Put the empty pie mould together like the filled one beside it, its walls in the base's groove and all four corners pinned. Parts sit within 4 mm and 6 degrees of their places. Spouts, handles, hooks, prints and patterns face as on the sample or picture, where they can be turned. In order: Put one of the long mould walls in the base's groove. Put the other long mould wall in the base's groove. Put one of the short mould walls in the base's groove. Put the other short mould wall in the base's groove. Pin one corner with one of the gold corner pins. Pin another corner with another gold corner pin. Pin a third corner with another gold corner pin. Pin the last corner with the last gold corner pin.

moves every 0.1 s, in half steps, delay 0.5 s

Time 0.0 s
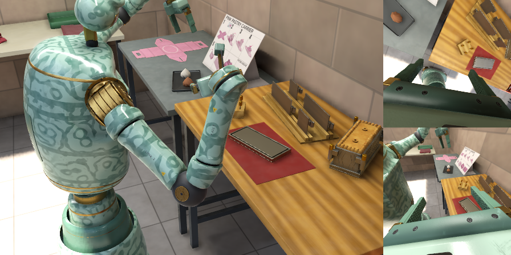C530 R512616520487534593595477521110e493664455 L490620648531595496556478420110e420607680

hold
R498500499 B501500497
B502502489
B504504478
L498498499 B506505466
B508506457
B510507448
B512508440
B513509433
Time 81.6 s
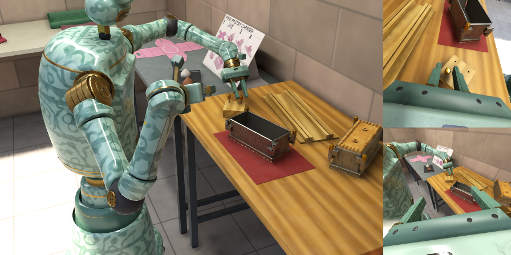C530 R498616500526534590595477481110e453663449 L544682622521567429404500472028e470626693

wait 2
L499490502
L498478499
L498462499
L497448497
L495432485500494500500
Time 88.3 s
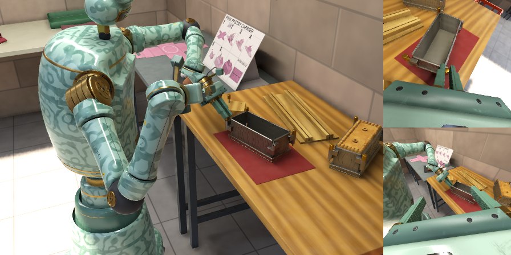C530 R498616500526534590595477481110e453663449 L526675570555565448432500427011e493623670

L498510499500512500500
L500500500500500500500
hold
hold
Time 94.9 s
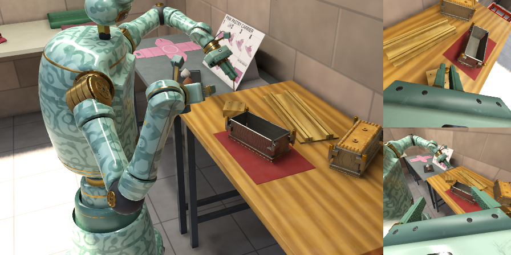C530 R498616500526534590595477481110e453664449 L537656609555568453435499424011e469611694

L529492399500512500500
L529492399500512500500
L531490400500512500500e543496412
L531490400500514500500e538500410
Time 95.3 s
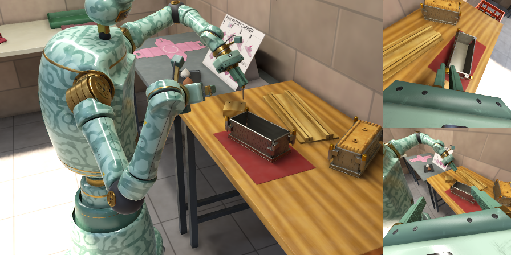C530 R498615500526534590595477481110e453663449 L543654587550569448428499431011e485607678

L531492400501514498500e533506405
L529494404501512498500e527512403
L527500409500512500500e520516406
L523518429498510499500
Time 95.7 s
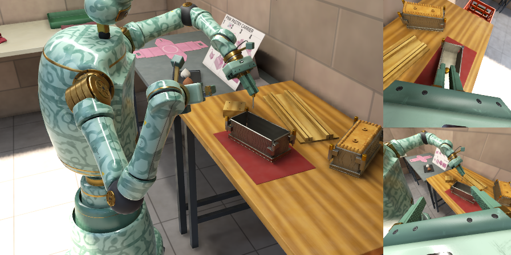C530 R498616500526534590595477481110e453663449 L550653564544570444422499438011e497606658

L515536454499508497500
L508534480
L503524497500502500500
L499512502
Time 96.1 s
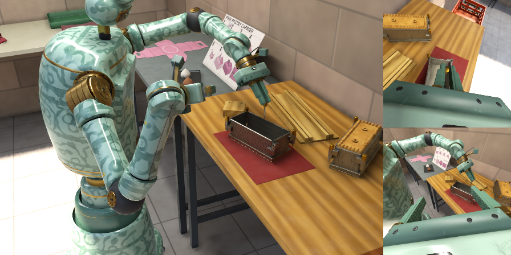C530 R498616500526534590595478481110e454663449 L556652542537571440415499447011e503608637

L499504502
L500502500
L500502500
hold
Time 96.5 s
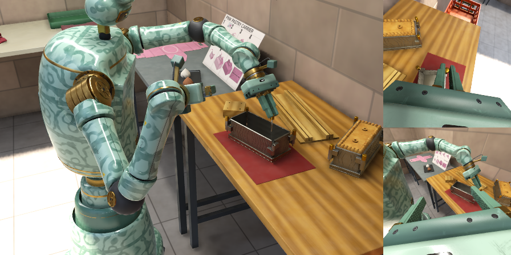C530 R498616500526534590595478481110e453663449 L559658533534571438413499451011e504613630

hold
hold
L500500494
L502504484
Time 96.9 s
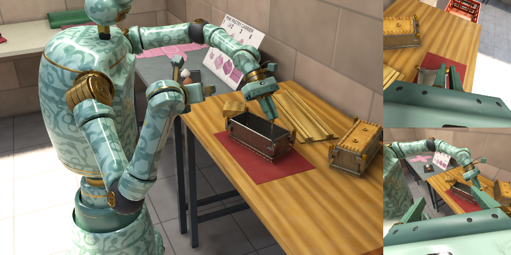C530 R498616500526534590595477481110e453664449 L559659533534571438413499452011e504614630

L503514471502500501500
L506520466504500502500
L505520478
L500516494
L499508502500500500500
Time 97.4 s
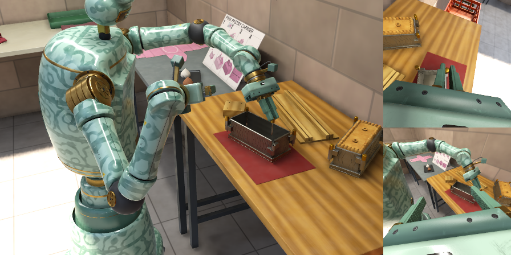C530 R498616500526534590595477481110e453664449 L559659532533571438413499452011e504615628

L499504502
hold
hold
hold
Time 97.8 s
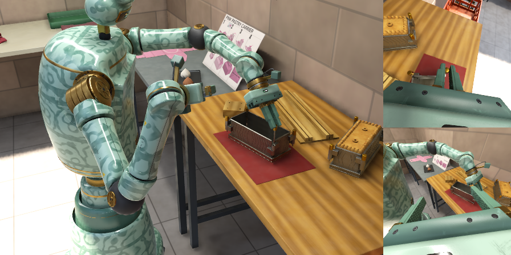C530 R498616500526534590595478481110e453664449 L560664526533572439413499452011e504617621

hold
hold
L500500500
L500504500
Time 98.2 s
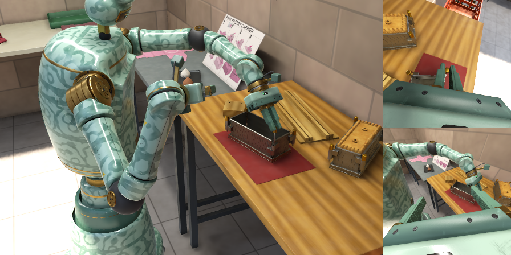C530 R498616500526534590595477481110e453664449 L560665526533572439412499452011e504618621

L500508500
L499510502499500497500
L499510502
L499510502
L498510499
L496508498
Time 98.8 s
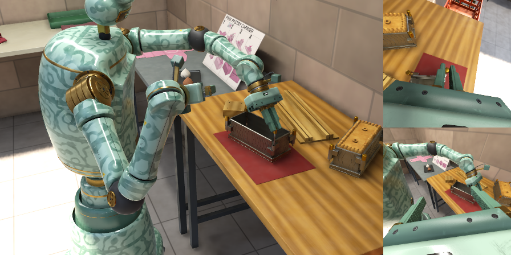C530 R498616500526534590595477481110e453664449 L560666526533572439412499452011e504618621

L494508498
L496508500
L496508500
L497510501
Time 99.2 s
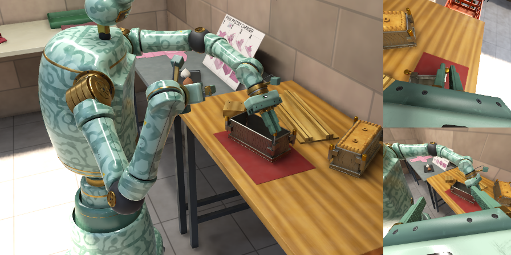C530 R498616500526534590595478481110e453664449 L560669526533572439412499452011e504620622

L500510500
L500508500
L500508500
L499510502
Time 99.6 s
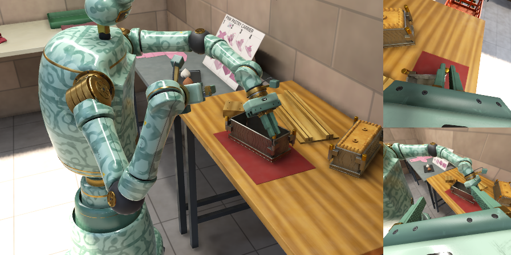C530 R498616500526534590595477481110e453664449 L559671526533572439412499452011e504621622

L499510502
L499510502
L499510502
L500510500
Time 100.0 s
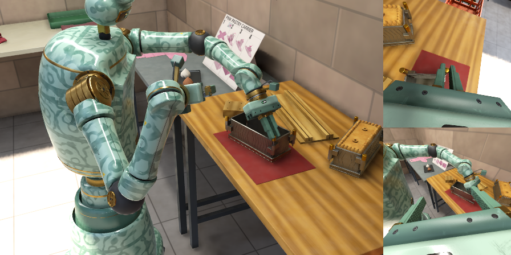C530 R498616500526534590595477481110e453664449 L559673526533572439412499452011e504622621

L500508500
L500508500
L499510502
L499512502
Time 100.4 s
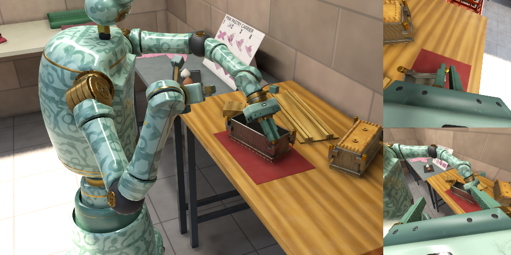C530 R498616500526534590595477481110e453664449 L559675526533572439412499452011e504624621

L500500500
hold
L500500500
hold
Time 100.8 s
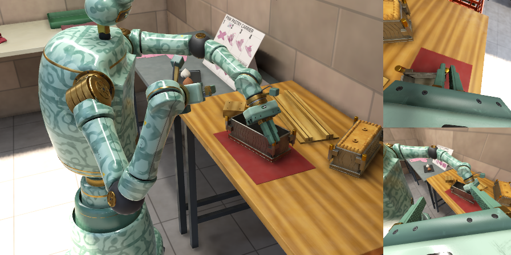C530 R498616500526534590595477481110e453663449 L559677526533571438412499452011e504625621

hold
hold
hold
L498498499
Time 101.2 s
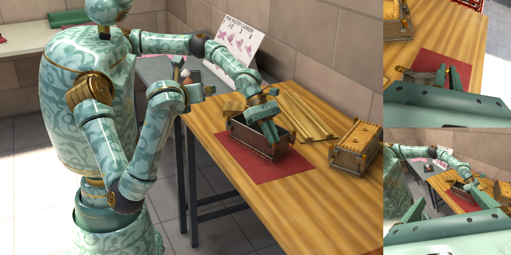C530 R498616500526534590595478481110e453664449 L560677526533572439412499452011e504625621

hold
L499502497
L499506497
L498510499
L500514500
hold
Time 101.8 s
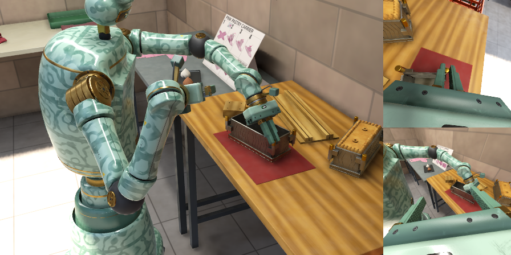C530 R498616500526534590595477481110e453664449 L559677526533572439412499452011e504625621

L500500500
hold
hold
hold
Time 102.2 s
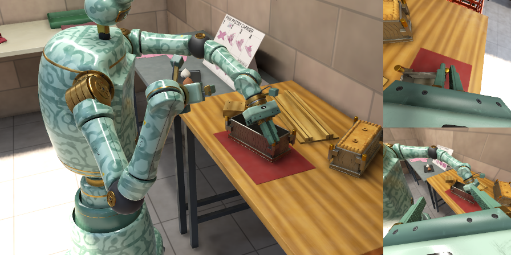C530 R497615500526534590595477481110e453663449 L559677526534571438412500452011e504625621

hold
hold
L500500500500500500510
L500500500500500500507
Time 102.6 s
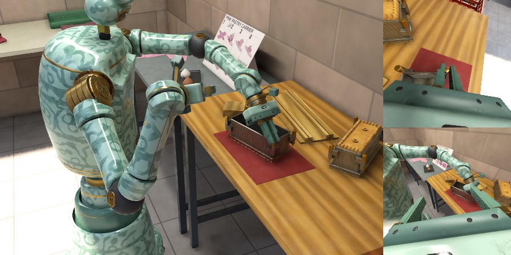C530 R498616500526534590595478481110e453664449 L559677526533572439412499452011e504625621

hold
hold
hold
hold
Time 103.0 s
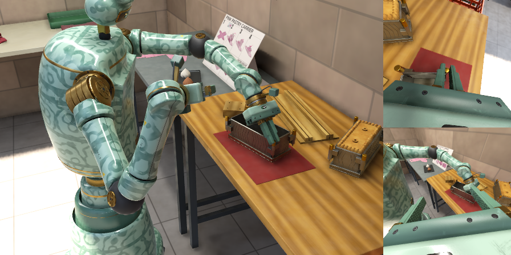C530 R498616500526534590595477481110e453664449 L559677526533572439412499452020e504625621

L497490501
L497476501
L499454502
L495434507
L481426529
L470428550499502502523
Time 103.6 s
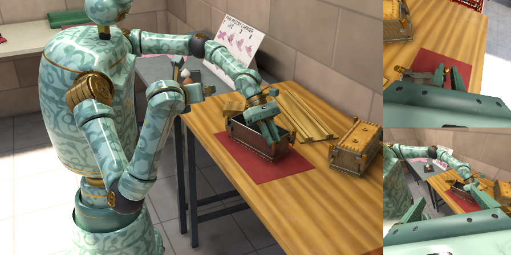C530 R498616500526534590595477481110e453664449 L559677525533572439412499452018e504624621

L467440558
L467456553500500500530
L476472538
L486484522
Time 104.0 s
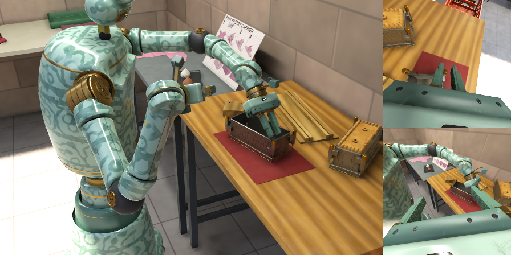C530 R498616500526534590595478481110e453664449 L558666527533572439412500452018e504616626

L494492510
hold
hold
hold
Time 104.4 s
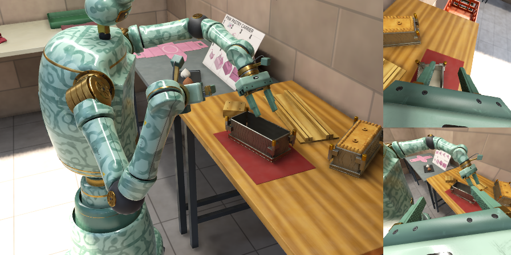C530 R498616500526534590595477481110e453664449 L552654539534571439412500452066e502608639

hold
hold
hold
hold
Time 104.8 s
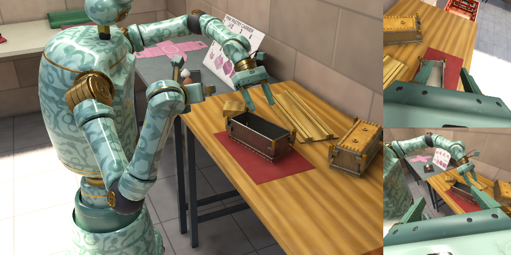C530 R498616500526534590595478481110e453664449 L551652541533572439412499452066e502608641

hold
hold
hold
hold
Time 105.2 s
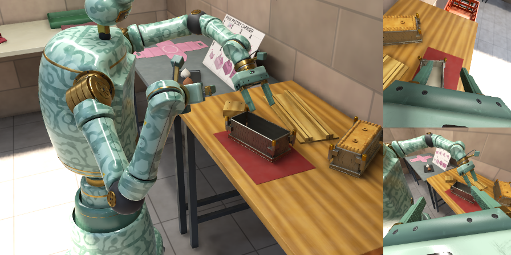C530 R498616500526534590595477481110e453664449 L551653541533572439412499452066e502608641

hold
hold
hold
hold
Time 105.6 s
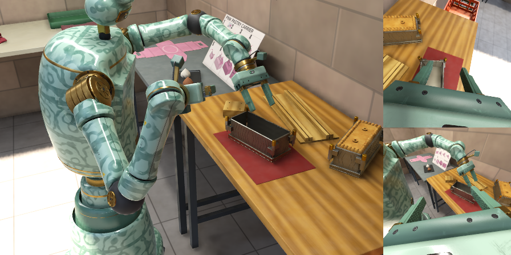C530 R498616500526534590595477481110e453664449 L551653541533572439412499452066e502608641

done
